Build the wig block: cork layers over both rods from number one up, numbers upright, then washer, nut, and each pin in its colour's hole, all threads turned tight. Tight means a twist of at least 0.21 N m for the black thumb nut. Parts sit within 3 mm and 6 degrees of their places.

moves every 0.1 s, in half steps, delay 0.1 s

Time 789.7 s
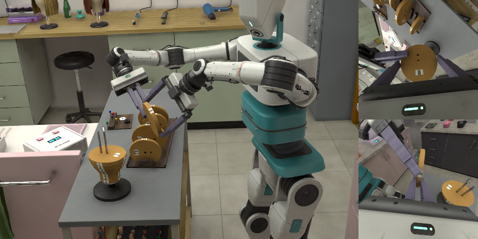C526 R460677626545558432411525463014e481659723 L464677616433571521544561434128e558613546

L497504501
L500502500
Le501492503
L500500500500500500484
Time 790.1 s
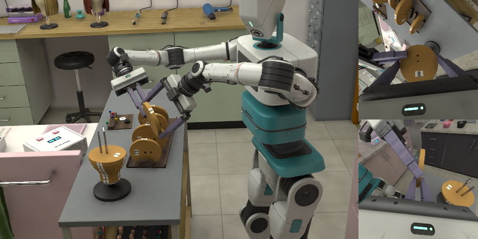C526 R460677626545558432411525463014e481659723 L463678616432571521544561434128e556614546

hold
hold
hold
L499500502
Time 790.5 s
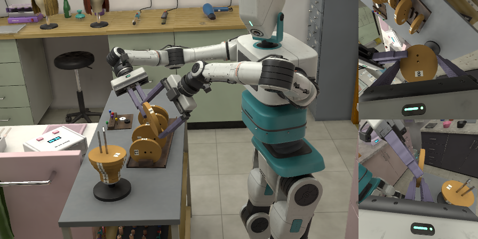C526 R460677626545558432411525463014e481659723 L463678616432571521544561434125e556613547

hold
hold
hold
R501500498500500500534
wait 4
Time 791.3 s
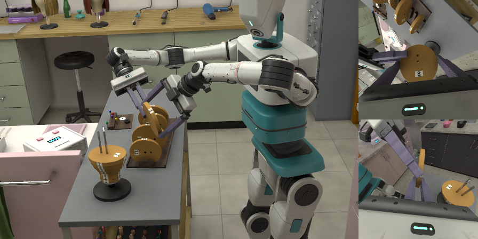C526 R460677626545558432411525463026e481659723 L463678617432571521544561434125e556613547

hold
R497496505
R492488514
R484480526 L496492500502498501500
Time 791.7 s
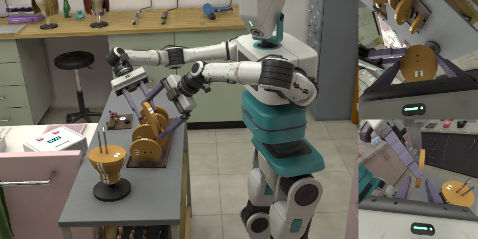C526 R460677626545558432411525463048e481659723 L463678617432571521544561434125e556613547

R477472537503502499500 L486478496506494499500
R478476540508506498472e501474517 L471462494512486496500
R487492537513514494500e499480528 L458450493518480494500
R494508529519520493500 L449462492519480495500
